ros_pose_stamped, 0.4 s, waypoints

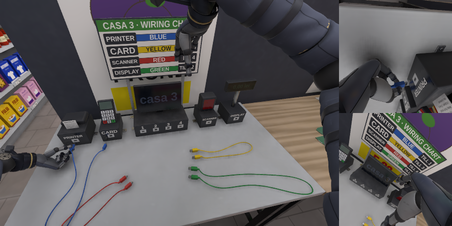R 560 -153 457, 0 0 -100, 100 0 0, 96, tips 15 -12 123, 21 106 124, 4 106 125, -13 107 122, -28 104 102. L 658 354 49, 62 -78 -6, 10 1 99, 0, tips 15 -36 124, 16 -58 125, 7 -45 63, -10 -43 56, -22 -42 51. Base. Head -12 40. Camera 133 -18 632, 75 -16 -64, -21 -98 0
right_pose: {position: {x: 0.5597, y: -0.1533, z: 0.4575}, orientation: {x: -0.707, y: -0.707, z: 0.000, w: 0.000}}
right_gripper: {position: 0.0960}
right_thumb: {thumb_x: 0.0149, thumb_y: -0.0120, thumb_z: 0.1231}
right_index: {index_x: 0.0211, index_y: 0.1056, index_z: 0.1242}
right_middle: {middle_x: 0.0039, middle_y: 0.1063, middle_z: 0.1253}
right_ring: {ring_x: -0.0125, ring_y: 0.1067, ring_z: 0.1216}
right_little: {little_x: -0.0281, little_y: 0.1044, little_z: 0.1022}
left_pose: {position: {x: 0.6576, y: 0.3542, z: 0.0488}, orientation: {x: 0.676, y: 0.268, z: 0.199, w: 0.657}}
left_gripper: {position: 0.0002}
left_thumb: {thumb_x: 0.0155, thumb_y: -0.0363, thumb_z: 0.1240}
left_index: {index_x: 0.0160, index_y: -0.0577, index_z: 0.1253}
left_middle: {middle_x: 0.0066, middle_y: -0.0452, middle_z: 0.0633}
left_ring: {ring_x: -0.0099, ring_y: -0.0430, ring_z: 0.0561}
left_little: {little_x: -0.0219, little_y: -0.0418, little_z: 0.0514}
base: {forward: 0.0000, left: 0.0000, turn_left: 0.000}
head: {pan: -0.214, tilt: 0.694}

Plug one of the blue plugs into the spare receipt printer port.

right_pose: {position: {x: 0.5599, y: -0.1536, z: 0.4573}, orientation: {x: -0.707, y: -0.707, z: 0.000, w: 0.000}}
left_pose: {position: {x: 0.6621, y: 0.3545, z: 0.0443}, orientation: {x: 0.677, y: 0.267, z: 0.201, w: 0.655}}
left_gripper: {position: 0.0000}
left_thumb: {thumb_x: 0.0155, thumb_y: -0.0439, thumb_z: 0.1217}
left_index: {index_x: 0.0170, index_y: -0.0498, index_z: 0.1230}
left_middle: {middle_x: 0.0065, middle_y: -0.0452, middle_z: 0.0640}
left_ring: {ring_x: -0.0101, ring_y: -0.0425, ring_z: 0.0566}
left_little: {little_x: -0.0213, little_y: -0.0408, little_z: 0.0521}
